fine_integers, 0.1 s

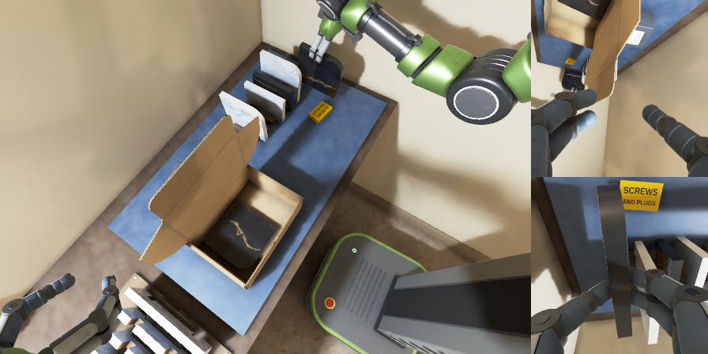R 587 -397 199, 21 3 -98, 5 100 4, 10, tips 0 -14 144, 12 14 146, -12 14 146. L 578 363 420, 30 -72 -63, 93 38 1, 43, tips 0 31 145, 12 -30 147, -12 -30 147. Base. Camera 358 244 795, 24 -33 -91, -85 -52 -4
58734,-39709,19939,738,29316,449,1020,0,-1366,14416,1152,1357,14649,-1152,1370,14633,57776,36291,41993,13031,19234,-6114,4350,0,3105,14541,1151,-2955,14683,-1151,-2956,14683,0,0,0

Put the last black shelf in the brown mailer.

52445,-38571,21382,751,29173,631,0,0,1654,12549,1152,-1343,13297,-1151,-1205,13290,57839,36315,41955,13031,19247,-6115,4408,0,3057,14544,1152,-2988,14690,-1151,-2988,14690,-4,-7,-1
